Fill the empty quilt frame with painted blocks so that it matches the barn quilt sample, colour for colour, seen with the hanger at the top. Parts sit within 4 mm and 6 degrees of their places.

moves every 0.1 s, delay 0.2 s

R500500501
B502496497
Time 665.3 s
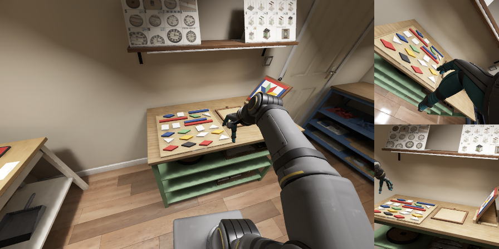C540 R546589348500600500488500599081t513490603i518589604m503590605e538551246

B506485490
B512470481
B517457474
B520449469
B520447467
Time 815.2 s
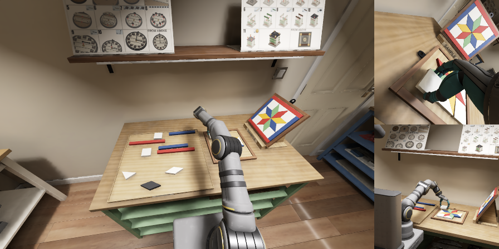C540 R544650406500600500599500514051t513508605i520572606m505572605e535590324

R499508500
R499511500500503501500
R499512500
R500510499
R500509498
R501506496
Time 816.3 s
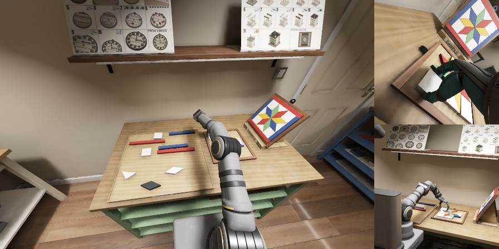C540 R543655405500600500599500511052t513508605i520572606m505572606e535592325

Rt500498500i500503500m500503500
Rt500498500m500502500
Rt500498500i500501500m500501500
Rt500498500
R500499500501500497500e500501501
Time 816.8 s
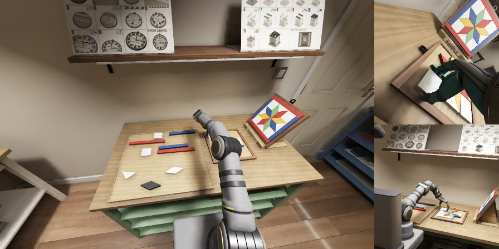C540 R543655405500600500599500511059t513504605i520576606m505576606e535591324

R499497500501500493500e497502501
R499497500501500490500
R499496500501499489500
R503498500
R507499500
R511499501501500498500
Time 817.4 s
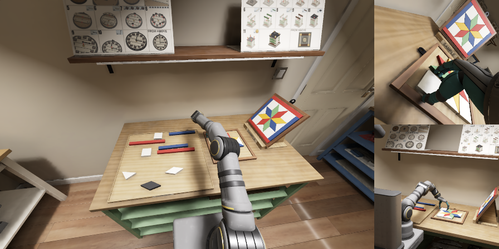C539 R545653406508600501599492511060t513503605i520576606m505576606e535590326

R513499501
R511499501
R509499501
R505499501
R502498501
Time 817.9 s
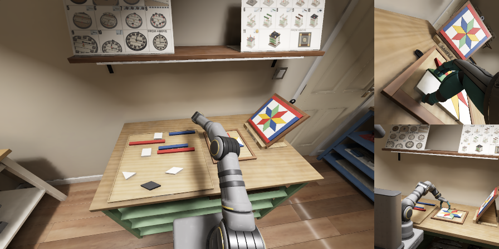C539 R549652406512599502599488512060t513503605i520576606m505576606e536590326

R500498500
hold
hold
hold
hold
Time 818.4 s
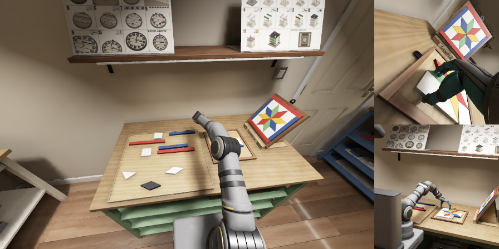C539 R549652406512599502599488512060t513503605i520576606m505576606e536590325

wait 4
R500493499
R500486499
R499481499
R498480499t500502500i500498500m500497500
R495485497i500499500m500499500
R490491494500499500500t500507500i500497500m500497499
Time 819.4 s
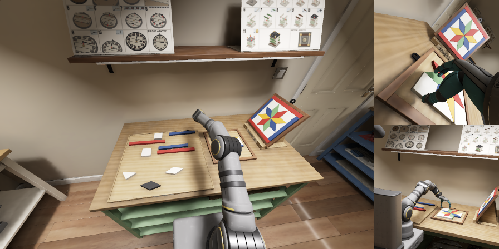C539 R549647406512599502599488512059t513503605i520575606m505575606e536588325

R477497486499497501500t500501500i500501500m500499500
R462499478499495501500t500504500i500498500m500497500
R445499468499493502500t500498500i500499500m501500500
R431499459499491502500m500501500e486471480
R420499452499490503500t500498500m500501500e482473479
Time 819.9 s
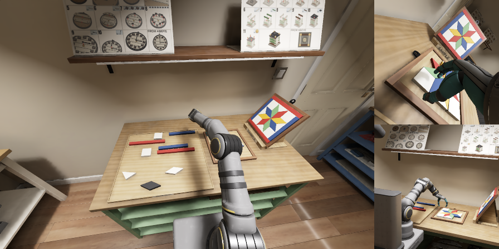C539 R541645402511599502598489515053t513508605i520574606m505572605e535583322

R413499448499489503500e478478480
R408499446499489503500e474483482
R406500444499489503500e470489485
R406500443499489503500e468495487
R406499443498489502500e465501489
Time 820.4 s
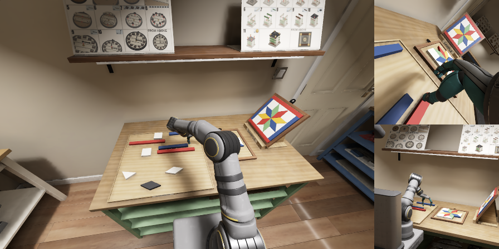C540 R507647382508600503595492529055t513506605i520573606m505573605e526575314

R406499443498488502500
R405500443498488503500
R405500442498488503500
R406500442498489503500
R408500443498489503500e447531483
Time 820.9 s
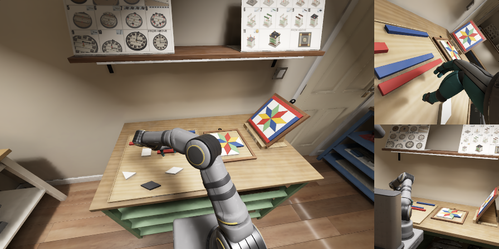C539 R471645361504600502590495544055t513506605i520573606m505573605e513573310

R413500445498489502500e446536478
R423502451499490502500e449539475
R436504459499492502500
R454506470499494502500
R470505481
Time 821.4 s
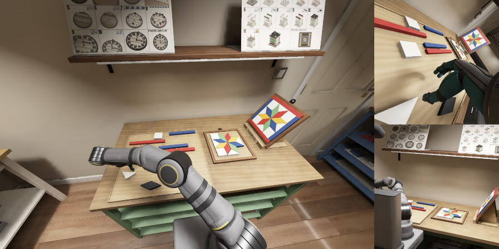C540 R433647337501600500582499557055t513506605i520573606m505573605e487590300

R484504489500498501500
hold
hold
hold
hold
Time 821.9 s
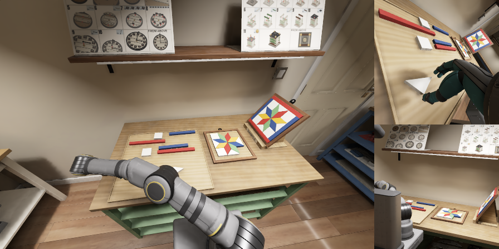C540 R425649332500600500580500560055t513506605i520573606m505573605e481596295

hold
R501499501
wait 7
R502506502500499500500
R502512502
R502517502
R502517501t500502500i500498500m500497500
R502513501t500504500i500496500m500495500
